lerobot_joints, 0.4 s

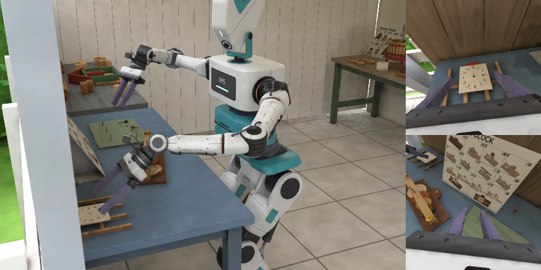R joints 87 78 -69 122 -96 68 23, 504 -285 184, 61 26 -75, 39 -92 0, 40. L joints 72 44 -73 75 -130 45 35, 751 295 61, 78 -7 -62, -9 -100 0, 128. Torso joints 285. Base. Camera 1038 1618 784, -41 -84 -36, -89 45 -1
{"right_j1.pos": 87.1, "right_j2.pos": 78.4, "right_j3.pos": -68.5, "right_j4.pos": 122.4, "right_j5.pos": -95.9, "right_j6.pos": 67.8, "right_j7.pos": 23.3, "right_grip.pos": 31, "left_j1.pos": 72.3, "left_j2.pos": 43.9, "left_j3.pos": -73.3, "left_j4.pos": 74.7, "left_j5.pos": -129.7, "left_j6.pos": 44.6, "left_j7.pos": 34.6, "left_grip.pos": 100, "t1.pos": 285.1, "forward.pos": 0.0, "left.pos": 0.0, "turn_left.pos": 0.0}

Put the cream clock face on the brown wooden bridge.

{"right_j1.pos": 87.1, "right_j2.pos": 78.4, "right_j3.pos": -68.5, "right_j4.pos": 122.4, "right_j5.pos": -95.9, "right_j6.pos": 67.8, "right_j7.pos": 23.3, "right_grip.pos": 31, "left_j1.pos": 70.1, "left_j2.pos": 41.6, "left_j3.pos": -73.6, "left_j4.pos": 70.5, "left_j5.pos": -130.9, "left_j6.pos": 41.3, "left_j7.pos": 34.1, "left_grip.pos": 100, "t1.pos": 285.1, "forward.pos": 0.0, "left.pos": 0.0, "turn_left.pos": 0.0}
